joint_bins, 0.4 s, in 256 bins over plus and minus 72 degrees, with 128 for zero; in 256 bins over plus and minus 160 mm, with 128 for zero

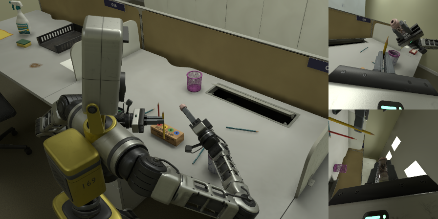R joints 54 42 -76 103 16 33 105, 428 24 259, 11 95 30, -57 -19 80, 21. L joints -22 48 -12 137 -128 7 -17, 377 128 187, 75 -66 0, -66 -75 -2, 5. Torso joints 364. Base. Camera -295 -743 1053, 50 63 -59, 77 -64 -4

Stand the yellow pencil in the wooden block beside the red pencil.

128 128 128 128 128 128 128 28 103 96 153 132 116 132 122 1 128 128 128 128
